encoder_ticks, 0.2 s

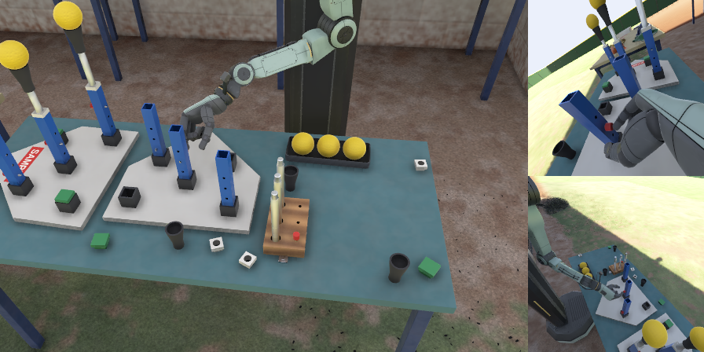R joints 54 -16 100 34 -29 40, 444 -312 136, 87 10 -49, 2 -99 -17, 15, tips 20 32 148, 20 81 150, 8 52 89, -14 49 79. Torso joints 711. Base. Camera 1377 113 991, -69 -16 -71, -19 98 -3
2664,1869,3187,2431,1714,2504,15,20,32,148,20,81,150,8,52,89,-14,49,79,711,0,0,2048

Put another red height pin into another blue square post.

2655,1873,3184,2418,1718,2519,15,20,32,148,20,81,150,8,52,89,-14,49,80,711,0,0,2048
